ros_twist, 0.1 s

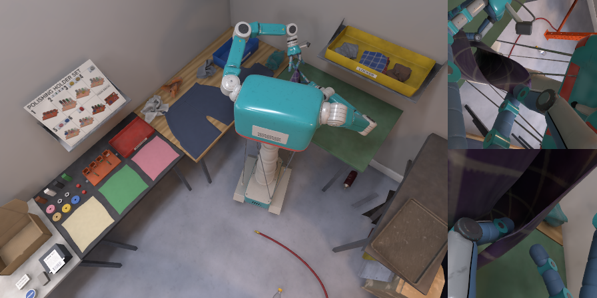R 430 -74 1018, 47 82 -34, 87 -50 -1, 26, tips 0 -20 123, 92 0 112, 0 19 123, -93 0 112. L 387 -28 1200, -50 -44 -75, -12 -82 56, 0, tips 0 -2 122, 83 0 119, 0 -8 128, -85 0 117. Base. Camera -792 -85 2350, 40 22 -89, 35 -93 -8

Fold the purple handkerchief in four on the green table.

right_twist: {linear: {x: -0.001, y: -0.005, z: -0.008}, angular: {x: 0.00, y: 0.00, z: 0.04}}
right_gripper: {position: 0.026}
right_thumb: {thumb_x: 0.000, thumb_y: 0.000, thumb_z: 0.000}
right_index: {index_x: 0.000, index_y: 0.000, index_z: 0.000}
right_middle: {middle_x: 0.000, middle_y: 0.000, middle_z: 0.000}
right_ring: {ring_x: 0.000, ring_y: 0.000, ring_z: 0.000}
left_twist: {linear: {x: 0.000, y: 0.000, z: 0.000}, angular: {x: 0.00, y: 0.00, z: 0.00}}
left_gripper: {position: 0.000}
left_thumb: {thumb_x: 0.000, thumb_y: 0.000, thumb_z: 0.000}
left_index: {index_x: 0.000, index_y: 0.000, index_z: 0.000}
left_middle: {middle_x: 0.000, middle_y: 0.000, middle_z: 0.000}
left_ring: {ring_x: 0.000, ring_y: 0.000, ring_z: 0.000}
cmd_vel: {linear: {x: 0.000, y: 0.000}, angular: {z: 0.00}}
